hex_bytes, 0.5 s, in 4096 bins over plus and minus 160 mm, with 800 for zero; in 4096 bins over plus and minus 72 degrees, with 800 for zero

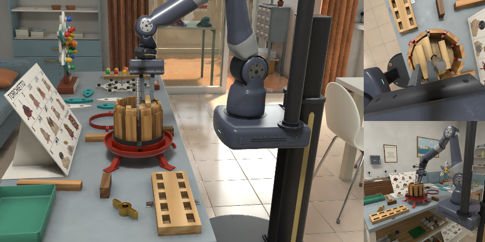R -104 376 1238, 4 96 -29, -99 0 -13, 17. Base. Camera 587, 1 35 94, 100 -2 0

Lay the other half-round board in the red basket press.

780807994800800800FD3800800800
